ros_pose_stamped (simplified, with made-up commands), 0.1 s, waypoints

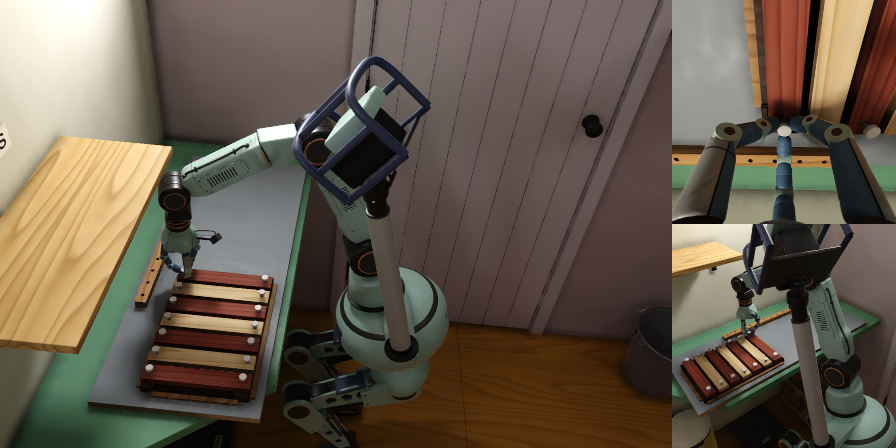R 455 69 73, 0 -1 -100, 58 82 -1, 16, tips 0 -15 146, 13 9 146, -15 9 146. Base. Camera 182 1256 1262, -7 -76 -65, -100 3 6
pose: {position: {x: 0.4548, y: 0.0693, z: 0.0729}, orientation: {x: -0.304, y: -0.953, z: 0.004, w: 0.000}}
gripper: {position: 0.0156}
thumb: {thumb_x: 0.0000, thumb_y: -0.0147, thumb_z: 0.1459}
index: {index_x: 0.0130, index_y: 0.0089, index_z: 0.1463}
middle: {middle_x: -0.0145, middle_y: 0.0087, middle_z: 0.1460}
base: {forward: 0.0000, left: 0.0000, turn_left: 0.000}

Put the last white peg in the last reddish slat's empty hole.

pose: {position: {x: 0.4548, y: 0.0693, z: 0.0802}, orientation: {x: -0.304, y: -0.953, z: 0.000, w: 0.000}}
gripper: {position: 0.0268}
thumb: {thumb_x: 0.0000, thumb_y: -0.0211, thumb_z: 0.1460}
index: {index_x: 0.0186, index_y: 0.0114, index_z: 0.1463}
middle: {middle_x: -0.0182, middle_y: 0.0107, middle_z: 0.1461}
base: {forward: 0.0004, left: 0.0000, turn_left: 0.000}
